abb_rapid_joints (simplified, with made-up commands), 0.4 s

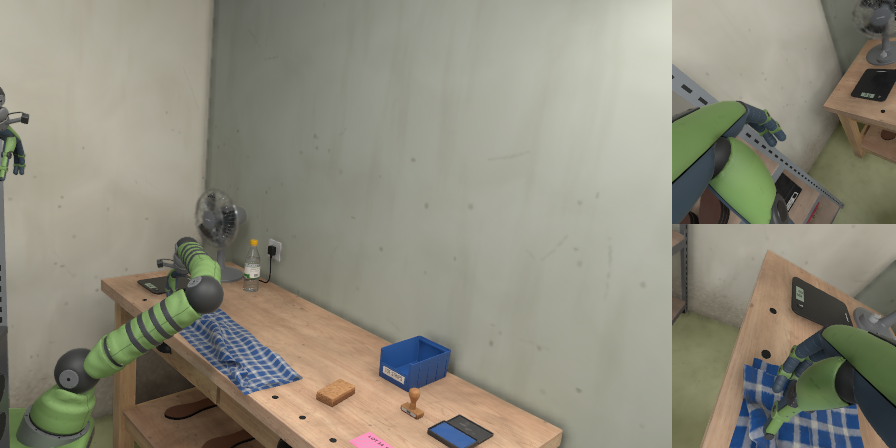R joints -77 -36 -70 110 -52 57 -1, 498 -452 56, -6 -2 -100, 96 28 -7, 30, tips 15 18 147, 23 63 144, 6 63 144. L joints -90 27 -60 35 -13 109 24, 361 20 508, 0 0 -100, -100 0 0, 118, tips 15 27 141, 23 -110 144, 6 -110 144. Torso joints 217. Camera -1447 -578 816, 95 -21 -21, -19 -98 10
T_ROB_R: MoveAbsJ [-77.0,-35.7,-69.8,109.8,-52.2,57.1,-0.9], v10, fine, tool0;
T_ROB_R: g_MoveTo 30.2;
T_ROB_R: Set_thumb [15.1,18.1,146.8];
T_ROB_R: Set_index [23.3,63.4,143.8];
T_ROB_R: Set_middle [6.1,63.2,143.7];
T_ROB_L: MoveAbsJ [-89.7,27.4,-60.5,34.7,-12.5,108.8,23.8], v10, fine, tool0;
T_ROB_L: g_MoveTo 118.1;
T_ROB_L: Set_thumb [15.1,27.5,140.9];
T_ROB_L: Set_index [23.1,-110.2,143.8];
T_ROB_L: Set_middle [6.1,-110.3,143.7];
Set_torso [216.8];

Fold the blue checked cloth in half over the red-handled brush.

T_ROB_R: MoveAbsJ [-83.6,-35.6,-74.6,113.2,-54.9,47.5,2.1], v150, fine, tool0;
T_ROB_R: g_MoveTo 30.4;
T_ROB_R: Set_thumb [15.2,17.9,146.8];
T_ROB_R: Set_index [23.3,63.5,143.7];
T_ROB_R: Set_middle [6.1,63.1,143.2];
T_ROB_L: MoveAbsJ [-89.3,27.6,-60.4,34.2,-12.3,109.1,23.6], v10, fine, tool0;
